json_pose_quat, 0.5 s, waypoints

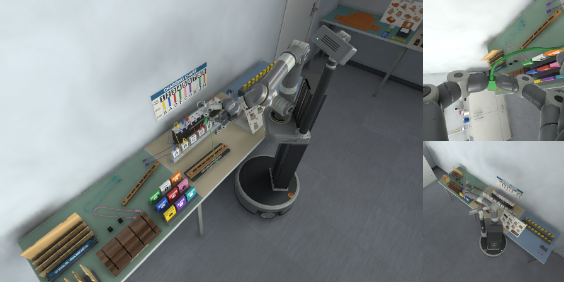R 539 372 612, 88 6 -48, -46 -22 -86, 8, tips 0 -19 159, 30 93 177, 0 13 161, -30 103 174. Base. Camera 493 1219 1442, 2 -65 -76, -100 -3 0
{"arm": {"position": [0.539, 0.372, 0.612], "rotation": [0.337, -0.681, 0.525, -0.384], "gripper": 0.008, "thumb": [0.000, -0.019, 0.159], "index": [0.030, 0.093, 0.177], "middle": [0.000, 0.013, 0.161], "ring": [-0.030, 0.103, 0.174]}, "base": [0.000, 0.000, 0.000]}

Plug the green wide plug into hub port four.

{"arm": {"position": [0.540, 0.370, 0.612], "rotation": [0.334, -0.682, 0.524, -0.386], "gripper": 0.000, "thumb": [0.000, -0.011, 0.154], "middle": [0.000, 0.002, 0.155], "ring": [-0.030, 0.107, 0.171]}, "base": [-0.075, 0.005, -0.145]}
